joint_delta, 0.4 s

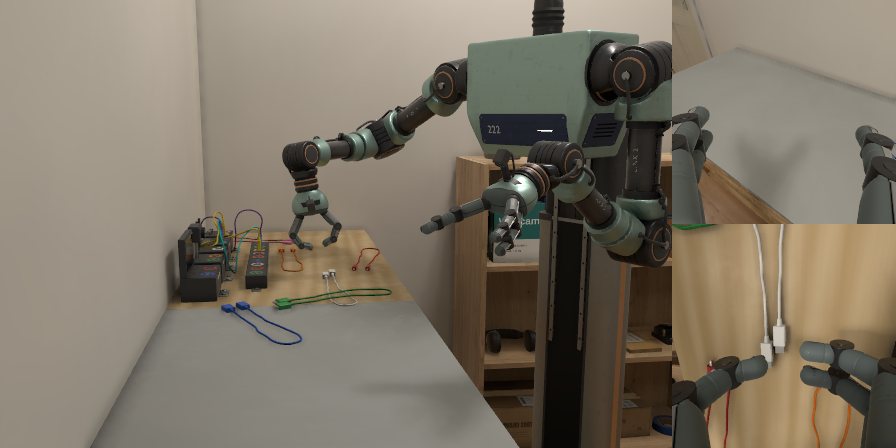R joints -11 64 108 70 -91 43, 358 -436 878, -11 13 -99, 88 -45 -16, 25, tips 0 -22 129, 12 20 130, -12 21 131. L joints -9 -1 137 0 -62 90, 532 235 1035, 91 0 -41, 0 -100 0, 126, tips 0 75 145, 12 -74 147, -12 -74 147. Torso joints 736. Base. Camera 1267 952 1228, -56 -81 -17, -82 57 -1

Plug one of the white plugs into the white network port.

R460384552252465525499t500501500i500500500m500500500 L500499499500500499500 B500500500
